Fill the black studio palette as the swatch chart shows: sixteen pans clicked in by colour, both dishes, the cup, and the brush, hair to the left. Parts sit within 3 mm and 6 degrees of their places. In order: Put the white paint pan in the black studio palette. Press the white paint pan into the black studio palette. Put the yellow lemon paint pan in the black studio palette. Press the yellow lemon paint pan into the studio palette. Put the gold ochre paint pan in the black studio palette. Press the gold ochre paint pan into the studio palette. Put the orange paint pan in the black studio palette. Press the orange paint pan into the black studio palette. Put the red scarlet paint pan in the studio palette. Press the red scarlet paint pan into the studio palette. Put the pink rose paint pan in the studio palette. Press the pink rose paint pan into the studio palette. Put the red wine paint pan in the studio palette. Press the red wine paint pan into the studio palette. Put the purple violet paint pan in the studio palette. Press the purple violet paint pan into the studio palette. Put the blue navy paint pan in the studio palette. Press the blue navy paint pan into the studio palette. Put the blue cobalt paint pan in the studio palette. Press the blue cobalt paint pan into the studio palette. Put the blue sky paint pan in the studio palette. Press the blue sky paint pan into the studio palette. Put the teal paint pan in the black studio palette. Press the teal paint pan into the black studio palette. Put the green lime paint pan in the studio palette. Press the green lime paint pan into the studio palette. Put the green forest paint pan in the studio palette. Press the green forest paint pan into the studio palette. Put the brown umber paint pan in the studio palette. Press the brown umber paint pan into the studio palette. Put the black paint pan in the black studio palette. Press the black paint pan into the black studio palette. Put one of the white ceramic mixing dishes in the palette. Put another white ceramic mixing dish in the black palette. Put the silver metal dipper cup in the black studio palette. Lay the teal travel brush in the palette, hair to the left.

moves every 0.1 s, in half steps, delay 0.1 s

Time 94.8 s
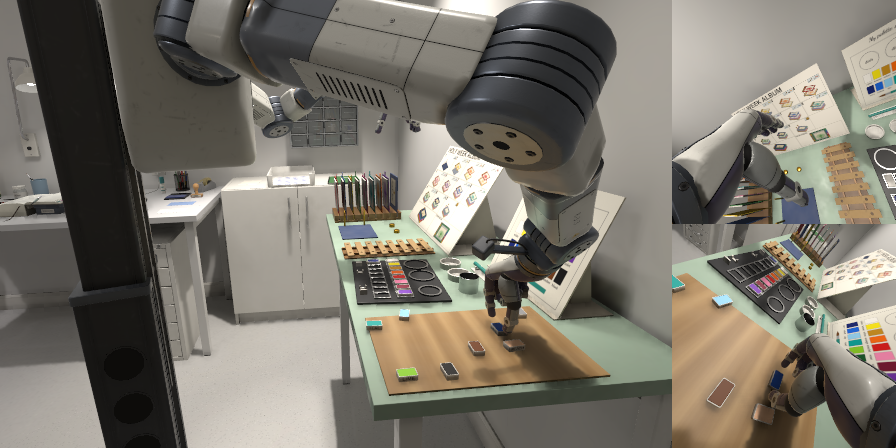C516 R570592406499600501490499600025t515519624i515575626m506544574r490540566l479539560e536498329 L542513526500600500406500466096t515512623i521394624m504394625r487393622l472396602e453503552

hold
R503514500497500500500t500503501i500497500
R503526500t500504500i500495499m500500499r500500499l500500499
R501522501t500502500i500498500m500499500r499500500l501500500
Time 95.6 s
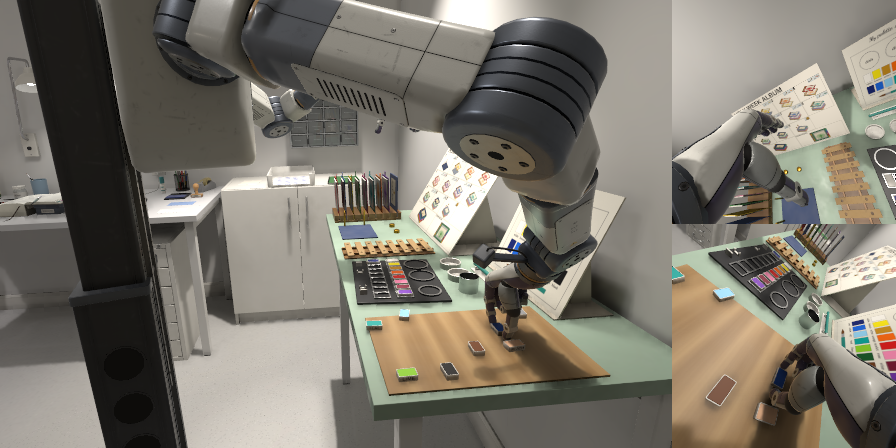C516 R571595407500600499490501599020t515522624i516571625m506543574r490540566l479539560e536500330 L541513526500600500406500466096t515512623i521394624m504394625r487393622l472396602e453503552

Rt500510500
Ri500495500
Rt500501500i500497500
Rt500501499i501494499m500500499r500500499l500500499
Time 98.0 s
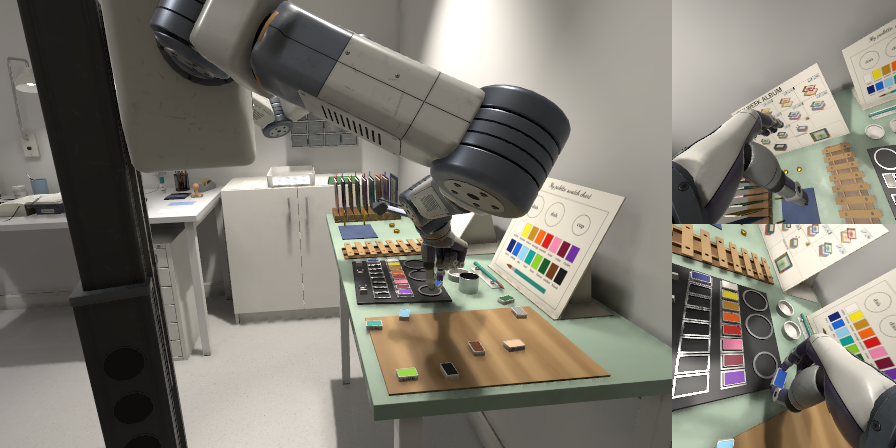C516 R549588441500600499562501579014t515527624i515567625m507545563r490542556l478542551e537511342 L541513526500600500406500466096t515512623i521394624m504394625r487393622l472396602e453503552

R459500565500538500500
R456502565500538500500
R457502567499538499500
R459500565499540499500e478542594
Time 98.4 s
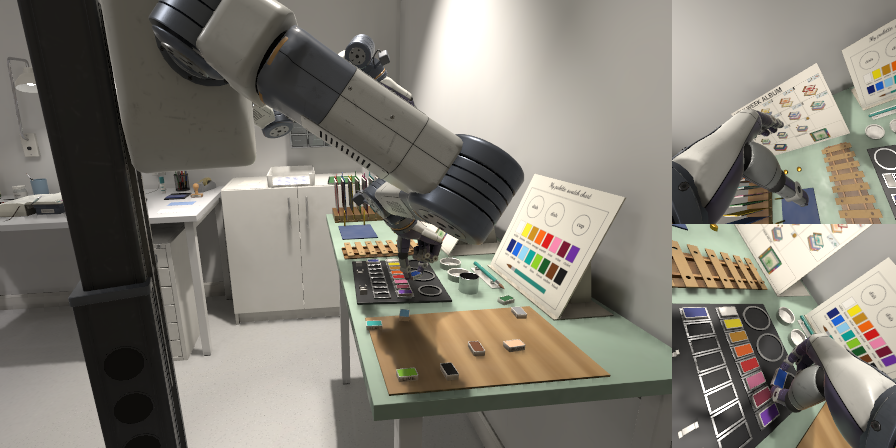C516 R540588455499600500581501558014t515527624i515567625m507545563r490542556l478542551e534522357 L542513526500600500406500466096t515512623i521394624m504394625r487393622l472396602e453503552

R459500565499538499500e474536596
R459500565500538497500e467534597
R457502564500538500500e460532596
R457502564500538500500e454526597
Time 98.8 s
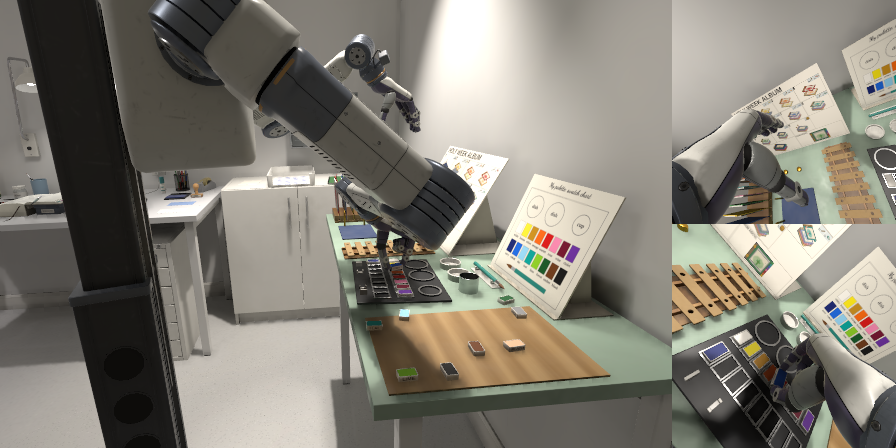C516 R531588469500600500594500533014t515527624i515567625m507545563r490542556l478542551e529531377 L541513526500600500406500466096t515512623i521394624m504394625r487393622l472396602e453503552

R457504564499538499500e448520597
R463508558499536499500e454508591
R471516544500528500500e463504569
R484520526500520500500
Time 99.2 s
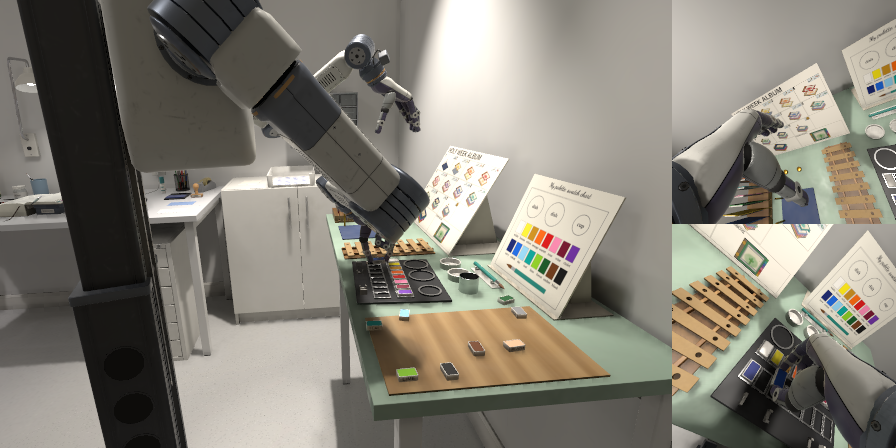C516 R523589481500600499600500507014t515527624i515567625m507545563r490542556l478542551e519535397 L541513526500600500406500466096t515512623i521394624m504394625r487393622l472396602e453503552

R493514510
hold
R501500499501500499500
hold
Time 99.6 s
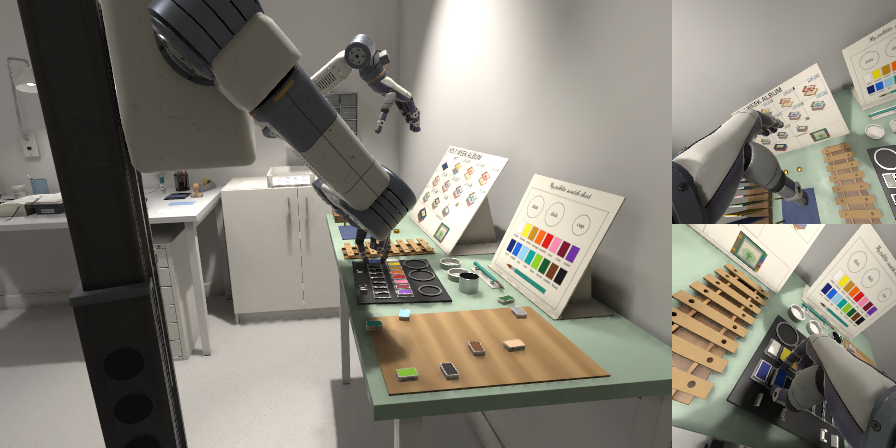C516 R521592483500600499600500501014t515527624i515567625m507545563r490542556l478542551e515536403 L541513526500600500406500466096t515512623i521394624m504394625r487393622l472396602e453503552

hold
R499502501
R500506503
R500510503
R500512500
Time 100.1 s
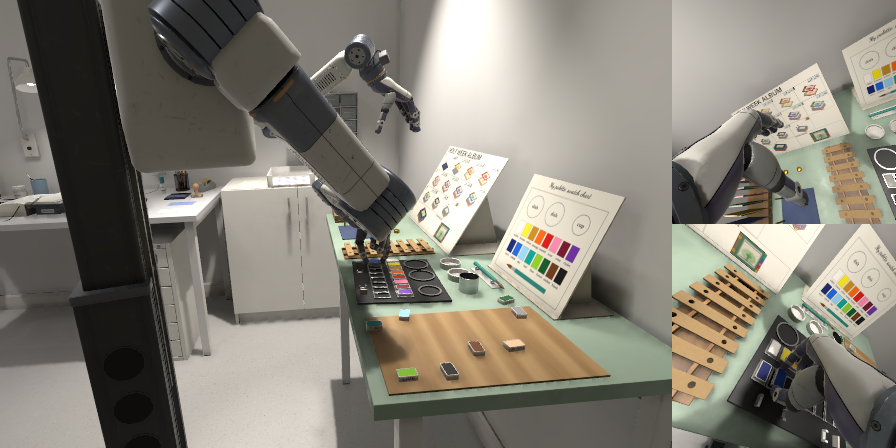C516 R521592484500600500600500501014t515527624i515567625m507545563r490542556l478542551e515536403 L541513526500600500406500466096t515512623i521394624m504394625r487393622l472396602e453503552

R499510499
hold
hold
R500500500t501507499i500494499r500501500
Rt500502500i500498500r500501500
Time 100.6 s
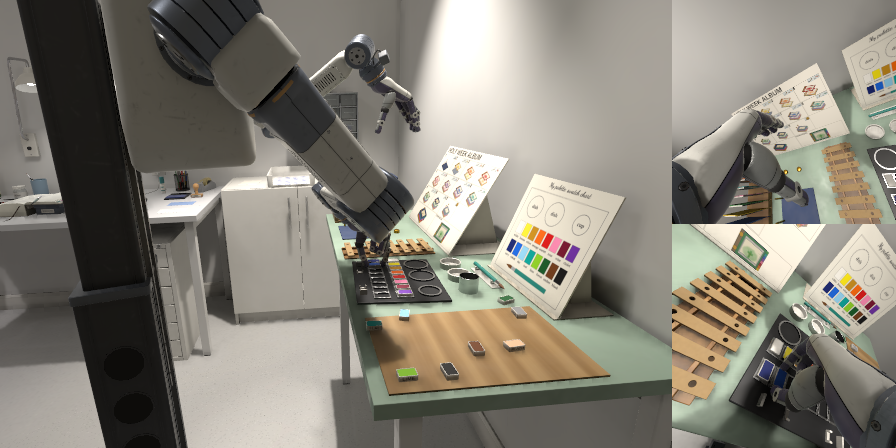C516 R521594484500600500600500501014t515527624i515567625m507545563r490542556l478542551e514536403 L541513526500600500406500466096t515512623i521394624m504394625r487393622l472396602e453503552

R500498500t500499500i500501500r500499500
R500494500t500497500i501503500r500499500
R500488500t500495500i500505500
R497482500t500493500i500506500m500499505r500498503l501498502
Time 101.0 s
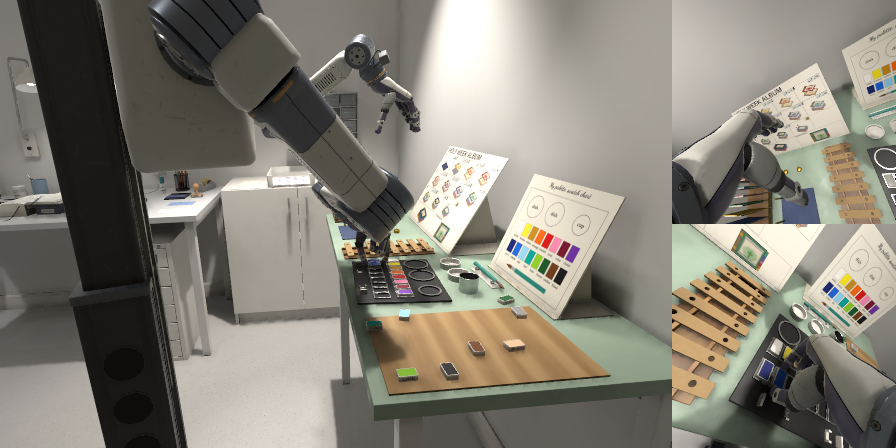C516 R521593484500600500600500501017t515525624i515569626m507545563r490542556l478542551e514536403 L541513526500600500406500466096t515512623i521394624m504394625r487393622l472396602e453503552

R484484499t500495500m500498507r500499506l500499503
R472490498m500498508r500499505l500499504
R467500497m500500506l500499503
R474506498m500501504r500500502l501497504
